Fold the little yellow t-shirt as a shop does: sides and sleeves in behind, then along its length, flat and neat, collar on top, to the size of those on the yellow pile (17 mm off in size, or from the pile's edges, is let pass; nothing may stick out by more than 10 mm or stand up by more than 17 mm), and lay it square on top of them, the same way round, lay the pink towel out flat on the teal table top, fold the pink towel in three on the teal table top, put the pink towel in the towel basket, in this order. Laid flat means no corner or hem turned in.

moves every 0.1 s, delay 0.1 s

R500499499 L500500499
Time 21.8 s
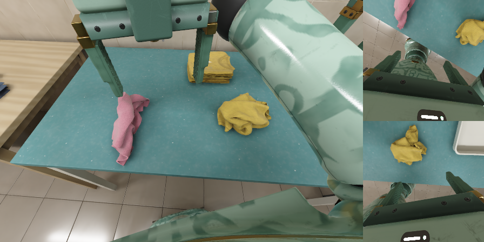C557 R587541318500600500597500523110e522515304 L492536286499600500597501525110e422485267 E486556

B500496496
B499487486
B499476473
R505502500 L505499500 B498465461
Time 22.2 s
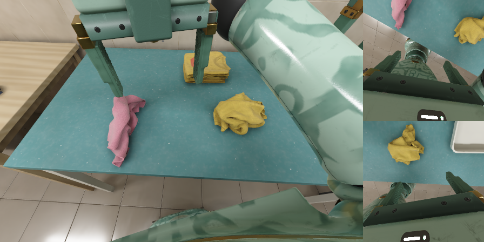C557 R587541318501600500597499523110e521515304 L492536286500600500597500525110e421485266 E486556

B497457453
B496452447
B496451445
B496453448
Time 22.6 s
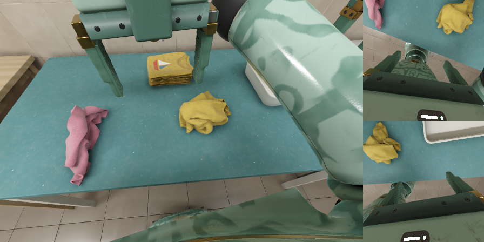C557 R587541318500600499597500523110e517515304 L492536286499600499597501525110e418485264 E486556

B497457453
B498466462
B499477475
B499489489
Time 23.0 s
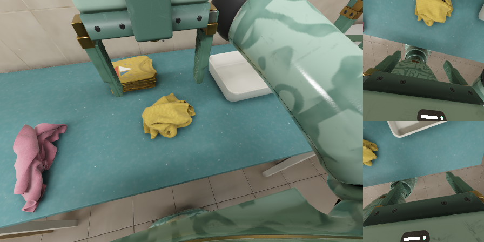C557 R587542318500600499597501523110e519515304 L492536286499600499597501525110e419485265 E486556

hold
hold
hold
hold
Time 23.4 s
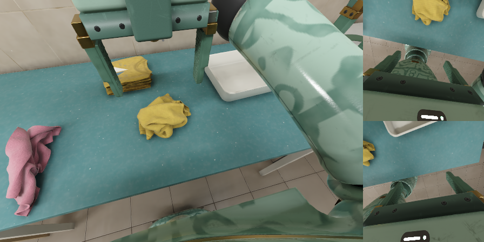C557 R587541318500600500597500523110e522515304 L492536286499600500597501525110e423485267 E486556

hold
hold
E501499
E514492
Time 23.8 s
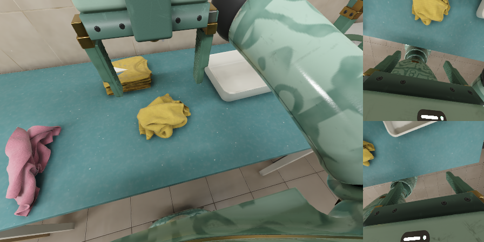C557 R587541318500600500597500523110e522515304 L492536286499600500597501525110e422485267 E486556

E536480
E554471
E553471
E535481
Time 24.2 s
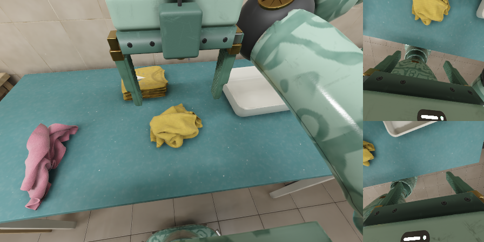C552 R600543302500600499600500509110e533517299 L501538286499600500599501510110e429487277 E495552

hold
hold
hold
hold
hold
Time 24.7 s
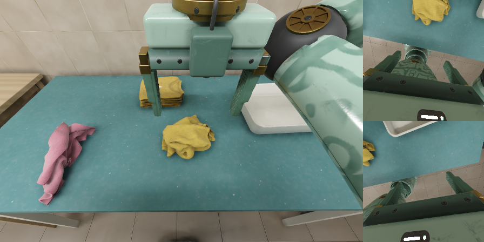C549 R606545293500600499600500500110e539519295 L506539285499600500600501501110e434488282 E500549

hold
L500503502500503500497
L501507505500505500494
L501510508500507500500
L501512510500510500494
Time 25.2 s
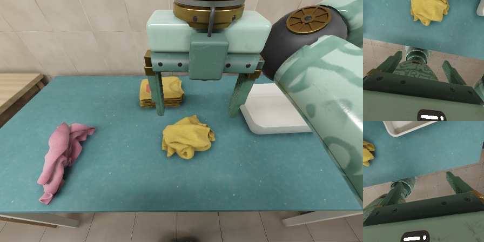C549 R606545293500600500600500500110e539519295 L506541286499600500600501496104e434489283 E500549

L501514512500512500500
L501515513501512500494
L502517515501513500500
L502519516500515500493
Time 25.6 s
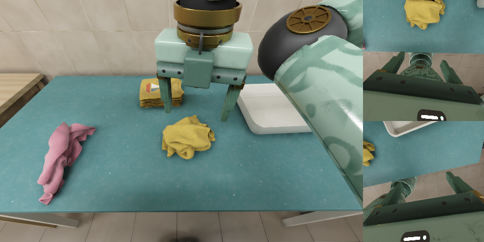C549 R606545293500600500600500500110e539519295 L507548292499600500598501479092e435496288 E500549

L502520517500516500500
L502521518501517499492
L502523519501518499500
L501523520500518500492e503531511
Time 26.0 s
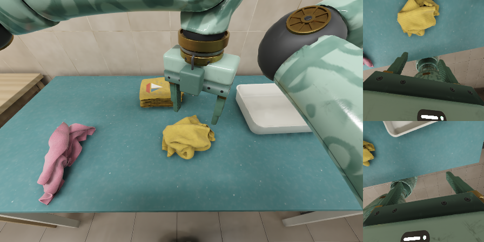C549 R606545293500600500600500500110e539519295 L508557299500600500589500455077e436507293 E500549

L502524521500518500500e504533510
L503524520501518500493e504532508
L502524520501519500500
L502524520501519500492
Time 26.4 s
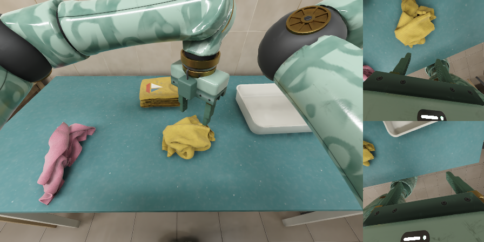C549 R606545293500600500600500500110e539519295 L509568308499600499573500432062e437520298 E500549

L502523520501518500500
L502523519501518500494
L502521518501517499500
L502521518501517499494
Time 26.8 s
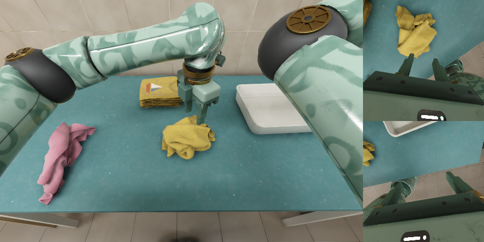C549 R606545293500600500600500500110e539519295 L509578317499600500552500415048e440533299 E500549

L502520517501516500500
L502519515501514500495
L502516514501513500500
L501515513500512500497e508519497
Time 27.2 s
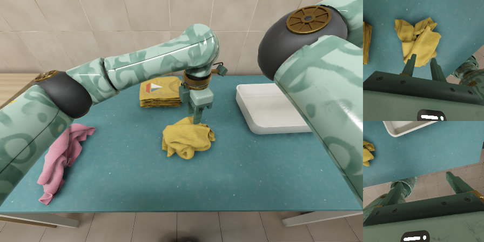C549 R606545293500600500600500500110e539519295 L510587324500600500531500405037e443543299 E500549

L501513511500510500500
L501511509501508500500
L501507507501506499500
L501505504501505499500
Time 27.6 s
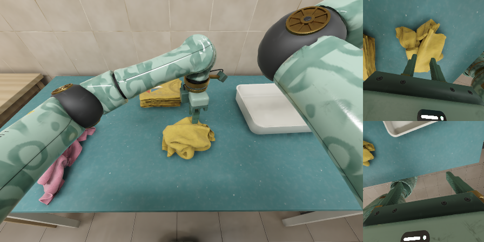C549 R606545293500600500600500500110e539519295 L511593329500600499517500401034e446549298 E500549

L500503502
L500501500500501500497
L500499500
hold
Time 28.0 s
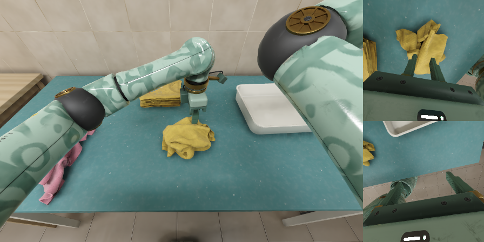C549 R606545293500600499600500500110e539519295 L511594330500600500513500401031e447551298 E500549

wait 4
L501499499
hold
hold
hold
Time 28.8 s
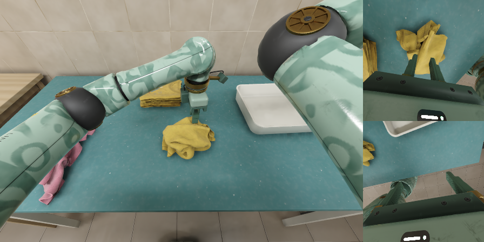C549 R606545293500600499600500500110e539519295 L511593330500600500513500401031e447551298 E500549

L506502498500502500500
L513505497500505500500
L518507497501507500500
L521509496501509500500
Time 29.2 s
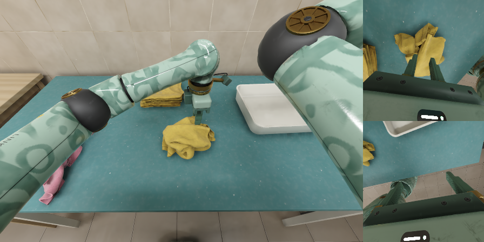C549 R606545293500600499600500500110e539519295 L515595329500600500508500400031e450551297 E500549

L522511496500509500500
L521512496500509500500
L516512497501507500500
L511511497501504500500
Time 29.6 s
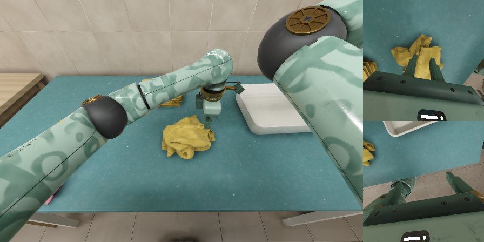C549 R606545293500600499600500500110e539519295 L524600328500600500495500400031e459554295 E500549

L505511497
L501512498500501500500
L499512499
L499513499
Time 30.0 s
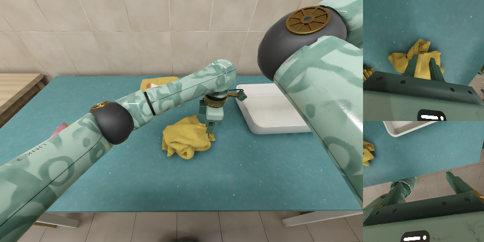C549 R606545293500600499600500500110e539519295 L525605327499600500492500400031e462557293 E500549

L499512499
L499510499
L500508499
L500505499
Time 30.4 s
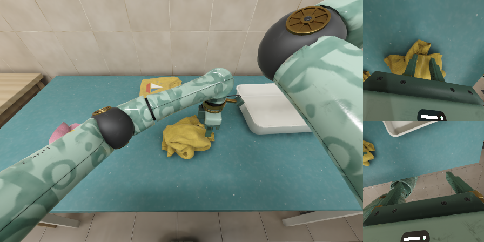C549 R606545293500600499600500500110e539519295 L525610327500600500492500400031e462560293 E500549

hold
hold
hold
L500500500501500500492
hold
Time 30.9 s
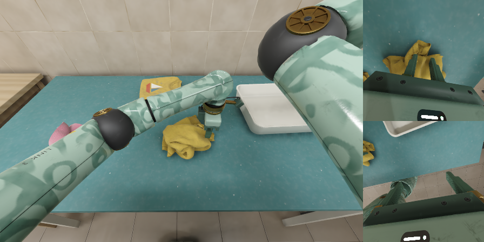C549 R606545293500600499600500500110e539519295 L525611327500600500492500400031e462561292 E500549

L500499499
hold
L500499499500500500486
hold
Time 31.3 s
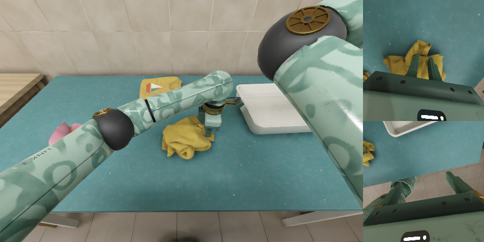C549 R606545293500600499600500500110e539519295 L525611327500600501492501400010e461561292 E500549

hold
hold
L500500500500500500495
hold
hold
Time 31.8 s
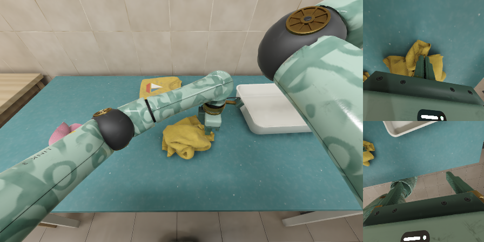C549 R606545293500600499600500500110e539519295 L525611327500600501492501400002e462561292 E500549

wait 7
L499496498
L499491497
L499487497
L500485497
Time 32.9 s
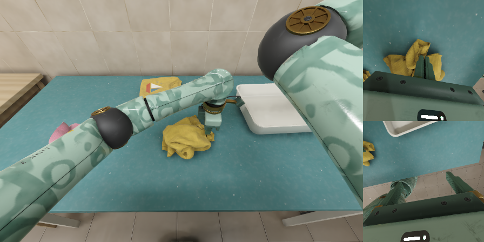C549 R606545293500600499600500500110e539519295 L525609326500600501492501400002e461560293 E500549

L500483496
L499482495
L499481495
L499482495
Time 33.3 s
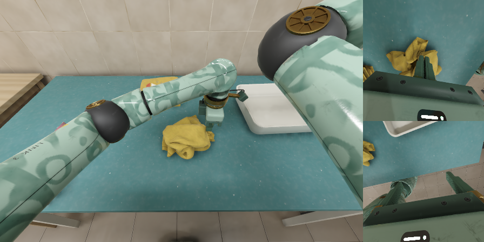C549 R606545293500600499600500500110e539519295 L525602324500600501492501400002e460556294 E500549

L499483496
L499485496
L499488497
L500492497
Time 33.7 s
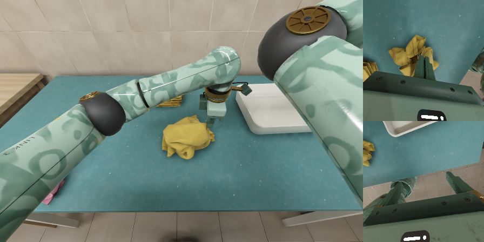C549 R606545293500600499600500500110e539519295 L525595323500600501493501400002e458552296 E500549

L500495498
hold
hold
hold
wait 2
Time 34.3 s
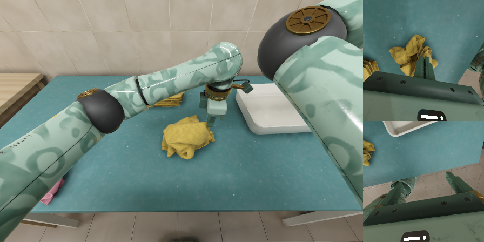C549 R606545293500600499600500500110e539519295 L524593323500600501493501400002e458550296 E500549

L498495499500500499500
L497491499
L495487500500500498500e494497502
L495484500500500498500e491496502
L494481500499499497500e489493503
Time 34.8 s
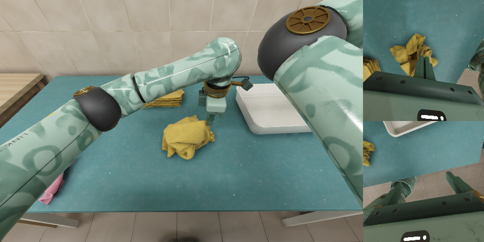C549 R606545293500600499600500500110e539519295 L523590323501600501493501400002e456549296 E500549

L493480500499499497500
L492477499500499497500
L491475499500500497500
L490474499500500497500
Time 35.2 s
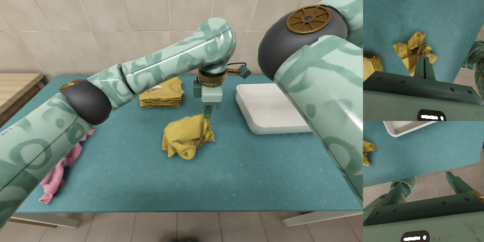C549 R606545293500600499600500500110e539519295 L521582322506600500494501400002e451545298 E500549

L490473499499499496500
L490470499499499496500
L489469500500499496500
L489468500500499496500
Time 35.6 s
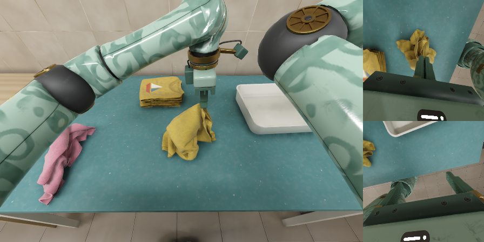C549 R606545293500600499600500500110e539519295 L516570322512599500495500400002e445538299 E500549

L489468499499499495500e487486500
L488468499499499495500e486487499
L488467499500500496500e488484499
L488467499500500496500
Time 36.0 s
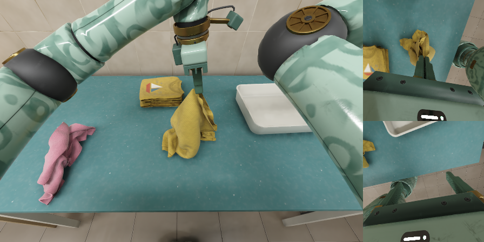C549 R606545293500600499600500500110e539519295 L511556323519598500497500400002e439532299 E500549

L488467499500499495500
L488466500500499495500
L488468499499499496500
L489468499499499496500
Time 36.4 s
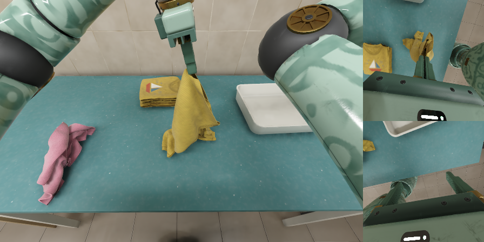C549 R606544292500600499600500500110e539518295 L506542322526597500498501400002e434524298 E500549

L489469499500499496500
L489469499500499495500
L490471499500499496500
L490472499500500496500
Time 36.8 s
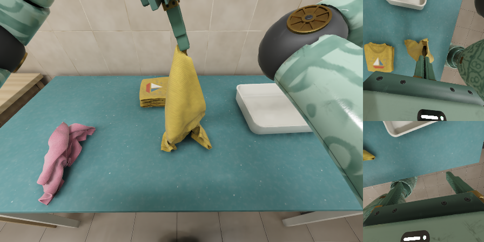C549 R606544292500600499600500500110e539518295 L501529322532595500499500400002e429516296 E500549

L491473499500500496500
L491475499500499496500e496491496
L492477499500499497500
L493480500499500498500
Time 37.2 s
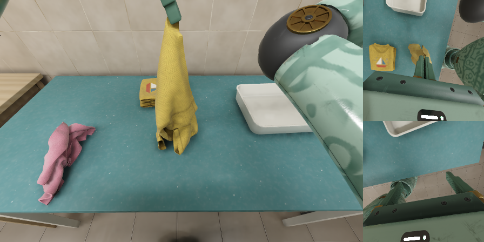C549 R606544292500600499600500500110e539518295 L497517322538593500500500400002e427510293 E500549

L494481500500500498500
L494484499500499497500
L495486499
L496489499500500498500
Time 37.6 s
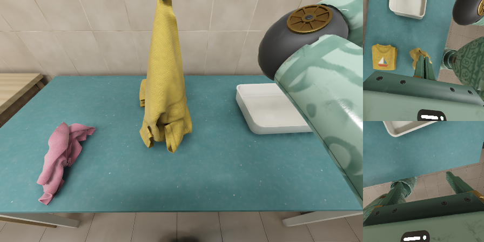C549 R606544292500600500600500500110e539518295 L494509323541591500501500400002e426506291 E500549

L498492499
hold
hold
hold
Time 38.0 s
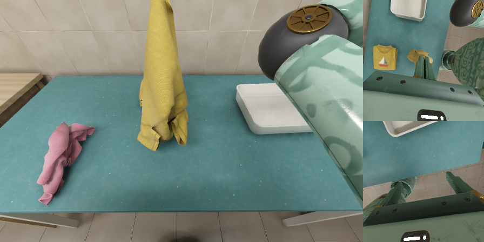C549 R606544292500600499600500500110e539518295 L493506323542591500501500400002e426504290 E500549

hold
L500499499
hold
hold
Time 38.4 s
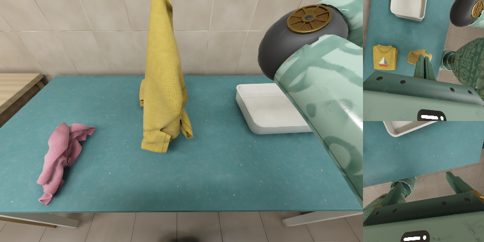C549 R606544292500600499600500500110e539518295 L493506323542591500501500400002e426504291 E500549

hold
hold
hold
hold
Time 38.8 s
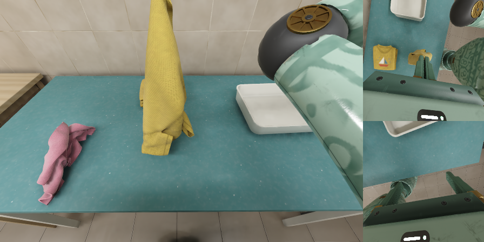C549 R606544292500600499600500500110e539518295 L493506323542591500501500400002e426504290 E500549

hold
hold
hold
hold
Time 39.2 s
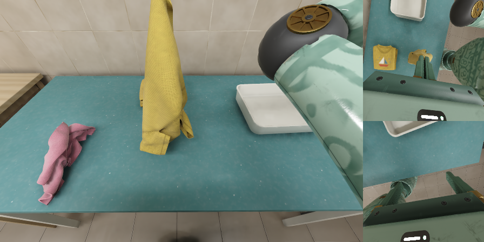C549 R606544292500600499600500500110e539518295 L493506323542591500501500400002e426504290 E500549

hold
hold
hold
hold
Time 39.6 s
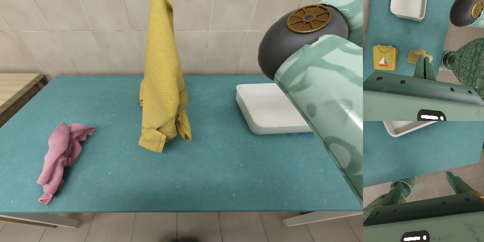C549 R606544292500600499600500500110e539518295 L493506323542591500501500400002e426504290 E500549

hold
hold
hold
hold
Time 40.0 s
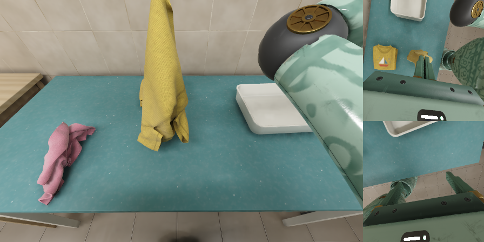C549 R606544292500600499600500500110e539518295 L493506323542591500501500400002e426504290 E500549

hold
hold
hold
hold
